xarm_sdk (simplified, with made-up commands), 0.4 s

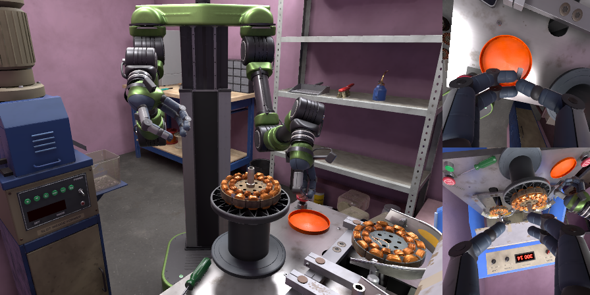R 729 -50 282, 46 64 -62, -77 63 9, 32, tips 0 -25 145, 12 24 146, -12 24 146. L 687 279 79, 17 11 -98, 83 -55 9, 0, tips 0 8 128, 12 -7 131, -12 -4 129. Camera 1413 37 480, -94 3 -33, 3 100 0
right.set_servo_cartesian([728.5, -50.2, 282.3, 172.1, 51.2, -135.6])
right.set_gripper_position(218)
right.move_thumb(0.0, -25.1, 144.9)
right.move_index(11.5, 24.4, 146.3)
right.move_middle(-11.5, 24.4, 146.3)
left.set_servo_cartesian([687.0, 278.8, 79.1, 174.8, -10.5, 57.7])
left.set_gripper_position(0)
left.move_thumb(0.0, 8.0, 128.5)
left.move_index(11.5, -7.5, 131.1)
left.move_middle(-11.5, -4.3, 129.3)

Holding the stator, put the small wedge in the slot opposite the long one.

right.set_servo_cartesian([751.2, 45.0, 255.0, 174.4, 51.7, -144.2])
right.set_gripper_position(225)
right.move_thumb(0.0, -25.7, 145.6)
right.move_index(11.5, 24.9, 147.0)
right.move_middle(-11.5, 24.9, 147.0)
left.set_servo_cartesian([697.7, 275.2, 99.5, 173.0, -24.6, 44.4])
left.move_thumb(0.0, 6.0, 127.9)
left.move_index(11.5, -4.3, 129.3)
left.move_middle(-11.5, -4.0, 129.0)
